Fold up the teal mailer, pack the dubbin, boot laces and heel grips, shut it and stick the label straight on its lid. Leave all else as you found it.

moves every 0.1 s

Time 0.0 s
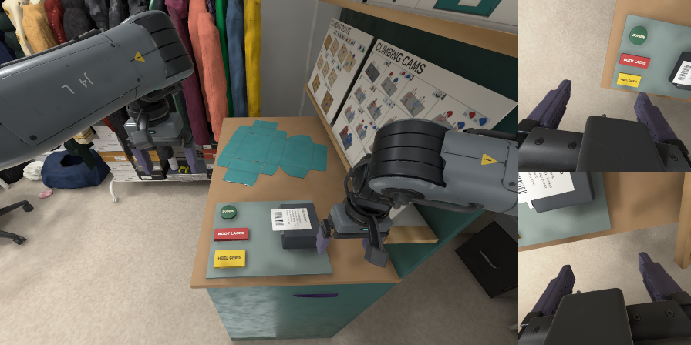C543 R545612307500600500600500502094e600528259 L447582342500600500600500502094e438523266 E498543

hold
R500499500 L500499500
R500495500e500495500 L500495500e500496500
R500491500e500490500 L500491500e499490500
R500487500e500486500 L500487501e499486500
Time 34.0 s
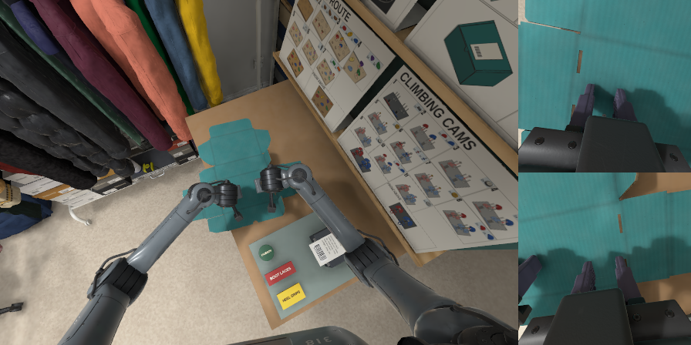C569 R503702316494597523596500526039e568646245 L467712309492596528597500526030e415639233 E491569

R475508534497500499540e475482542
R476511533497500498540
R478515528498500499529
R487520517499500500500
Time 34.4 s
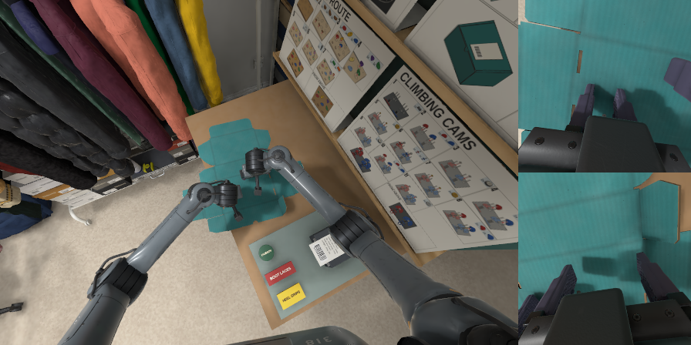C569 R493708330496598519596498526089e557638262 L467712309492596528597500526030e415639233 E491569

R496522506
R501518498500500500500
R503512496
R503510495
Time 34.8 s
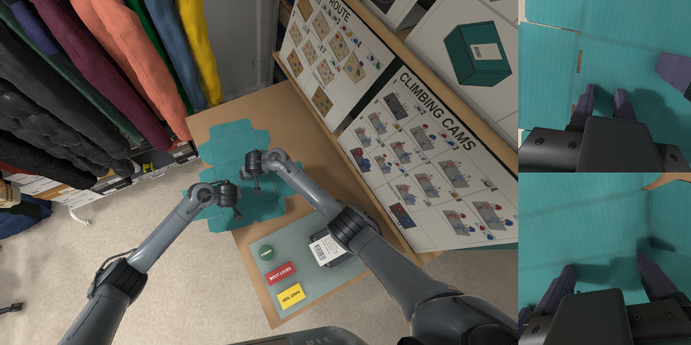C569 R492713330495598519596500526089e556636264 L467713309492596528597500526030e414639233 E491569

R504512495
R504512494
hold
hold
L500500498
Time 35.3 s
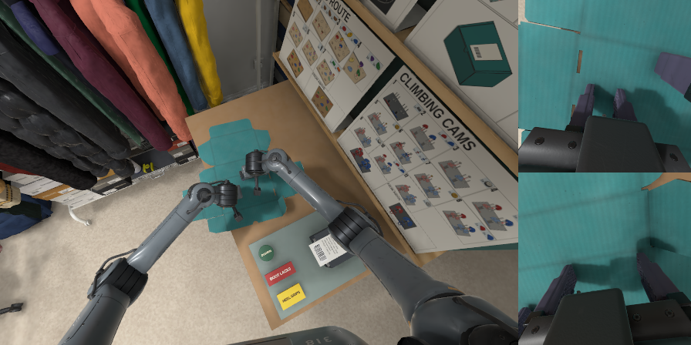C569 R492713330495598519596500526089e556637263 L467713309492596528597500526030e415639233 E491569

L498493494500499500481
L489487477495499499500e502509481
L477486458491498497470e508516465
L468490451494499495500
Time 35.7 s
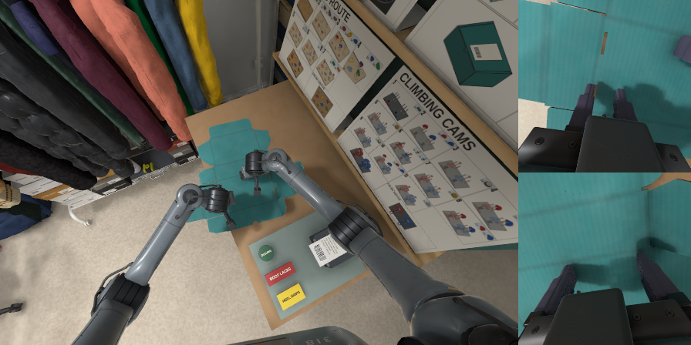C569 R492713330495598519596500526089e556637263 L461707297495598521596499528031e416643225 E491569

L462495452500500494500
L456499456505501500500
L458503461507501507500
L473510472505501506500
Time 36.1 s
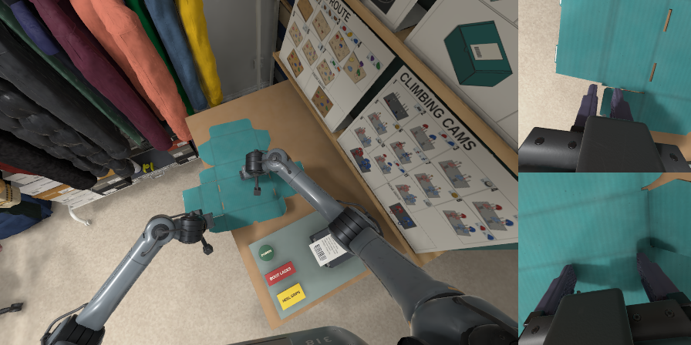C569 R492713330495598519596500526089e557637263 L443707280493596527596500526015e396639204 E491569

L488516484
L497517494
L502514498
L505507500
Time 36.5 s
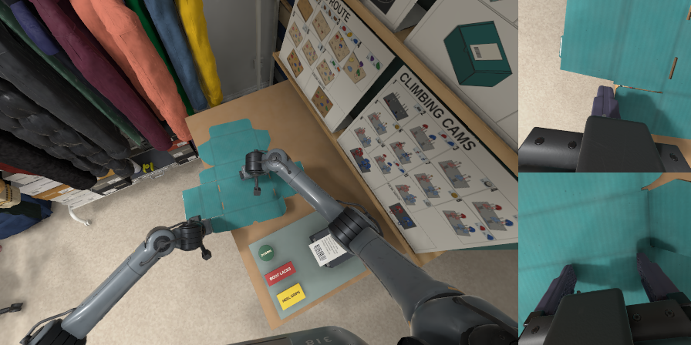C569 R492713330495598519596500526089e557637263 L442714278492596528597500526000e389634203 E491569

L507503500
L507501500
L506499500
L505495500
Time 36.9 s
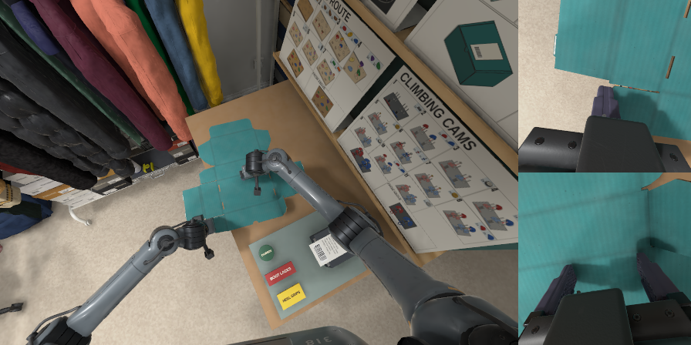C569 R492713330495598519596500526089e557637263 L444714278491596528597501526000e391635203 E491569

L505492500
L506489500
L508486500
L509484501
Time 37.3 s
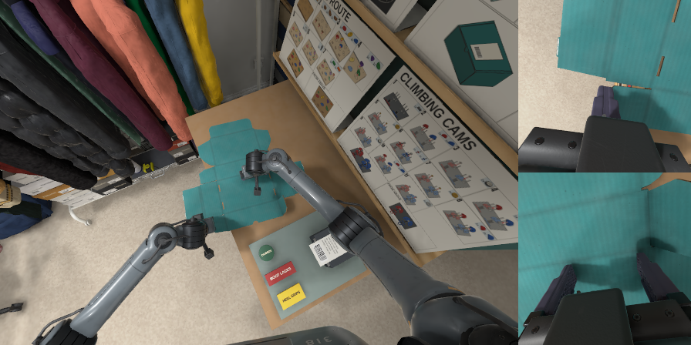C569 R492713330495598519596500526089e557637263 L445708279492596528597501526000e393637202 E491569

L511483501
L513484502
L515485502
L516487503
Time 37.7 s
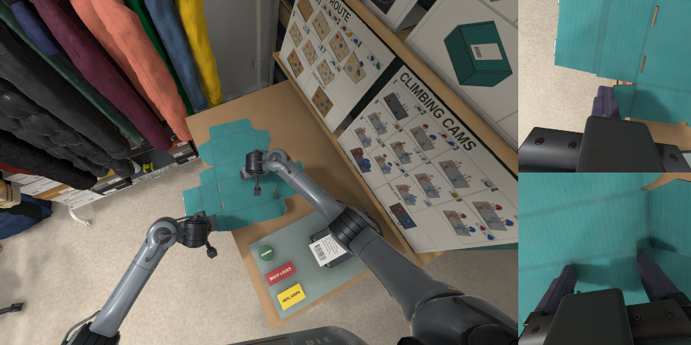C569 R492713330495598519596500527089e557637263 L449701280492596528597501526000e403643199 E491569

L518489503
L521496504
L524502505
L525503506
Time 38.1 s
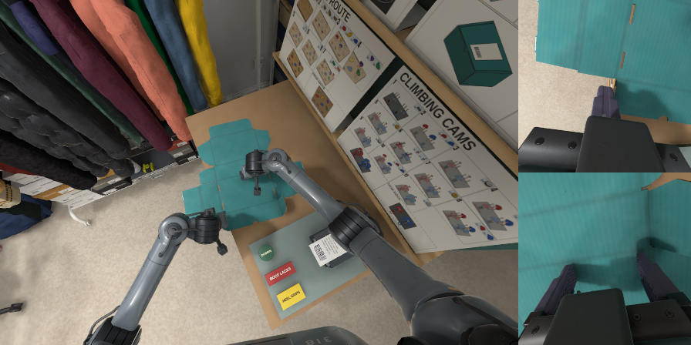C569 R492713330495598519596500527089e557637263 L459700282492596528597500526000e413647201 E491569

L527504506
L526508506
L524514505
L520522503
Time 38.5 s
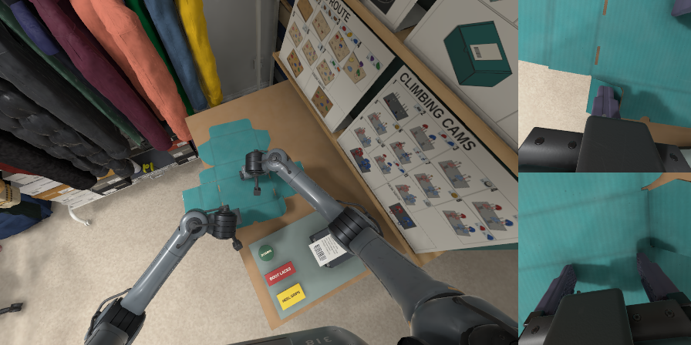C569 R492713330495598519596500527089e556637263 L468703285492596528597500526000e414646211 E491569

L513523503
L495501505
L480474508
L480475505
